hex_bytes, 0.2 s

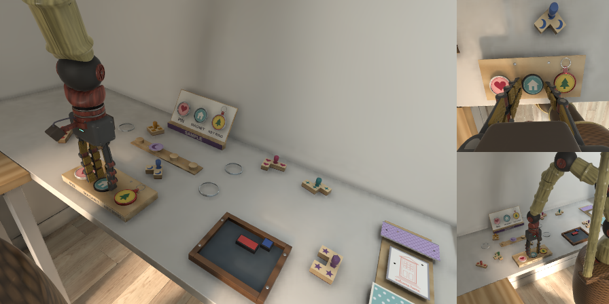R -280 463 542, 0 100 0, 85 0 -53, 55. Base. Camera 1312, 5 55 84, 100 -10 0

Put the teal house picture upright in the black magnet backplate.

7FE7FF7D8800800800D59800800800
